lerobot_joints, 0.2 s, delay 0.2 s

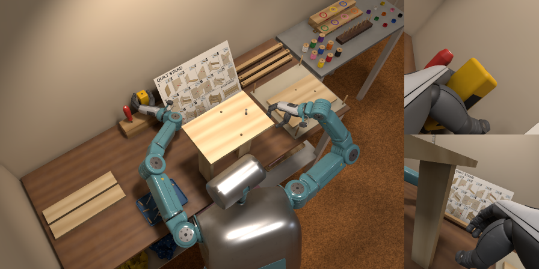R joints 103 74 -24 115 -69 88 -143, 471 -273 1051, 4 45 -89, 92 33 20, 38, tips 15 20 124, 21 73 125, 4 73 125. L joints 129 13 -120 63 -156 80 15, 863 225 987, 100 1 1, 1 -100 -1, 49, tips 15 -14 125, 21 -78 125, 4 -78 125. Torso joints 68. Base. Camera -243 285 2397, 48 -16 -86, -34 -94 -2
{"right_j1.pos": 103.5, "right_j2.pos": 73.6, "right_j3.pos": -24.0, "right_j4.pos": 115.0, "right_j5.pos": -68.6, "right_j6.pos": 87.6, "right_j7.pos": -143.2, "right_grip.pos": 40, "right_thumb_x.pos": 15.4, "right_thumb_y.pos": 19.9, "right_thumb_z.pos": 124.2, "right_index_x.pos": 21.3, "right_index_y.pos": 73.4, "right_index_z.pos": 125.0, "right_middle_x.pos": 3.9, "right_middle_y.pos": 72.9, "right_middle_z.pos": 125.2, "left_j1.pos": 128.9, "left_j2.pos": 12.8, "left_j3.pos": -120.2, "left_j4.pos": 62.8, "left_j5.pos": -156.4, "left_j6.pos": 80.0, "left_j7.pos": 15.3, "left_grip.pos": 51, "left_thumb_x.pos": 15.2, "left_thumb_y.pos": -14.0, "left_thumb_z.pos": 124.5, "left_index_x.pos": 21.2, "left_index_y.pos": -78.0, "left_index_z.pos": 125.5, "left_middle_x.pos": 4.4, "left_middle_y.pos": -78.3, "left_middle_z.pos": 125.1, "t1.pos": 67.7, "forward.pos": 0.0, "left.pos": 0.0, "turn_left.pos": 0.0}

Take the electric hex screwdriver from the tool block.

{"right_j1.pos": 103.5, "right_j2.pos": 73.6, "right_j3.pos": -24.0, "right_j4.pos": 115.0, "right_j5.pos": -68.6, "right_j6.pos": 87.6, "right_j7.pos": -143.2, "right_grip.pos": 40, "right_thumb_x.pos": 15.2, "right_thumb_y.pos": 19.9, "right_thumb_z.pos": 124.2, "right_index_x.pos": 20.8, "right_index_y.pos": 72.9, "right_index_z.pos": 125.0, "right_middle_x.pos": 3.9, "right_middle_y.pos": 72.9, "right_middle_z.pos": 125.2, "left_j1.pos": 128.9, "left_j2.pos": 12.7, "left_j3.pos": -120.2, "left_j4.pos": 62.7, "left_j5.pos": -156.4, "left_j6.pos": 80.0, "left_j7.pos": 15.3, "left_grip.pos": 41, "left_thumb_x.pos": 15.3, "left_thumb_y.pos": -15.0, "left_thumb_z.pos": 124.5, "left_index_x.pos": 21.2, "left_index_y.pos": -70.1, "left_index_z.pos": 125.5, "left_middle_x.pos": 4.4, "left_middle_y.pos": -70.3, "left_middle_z.pos": 125.1, "t1.pos": 67.7, "forward.pos": -0.1, "left.pos": -0.1, "turn_left.pos": 0.0}
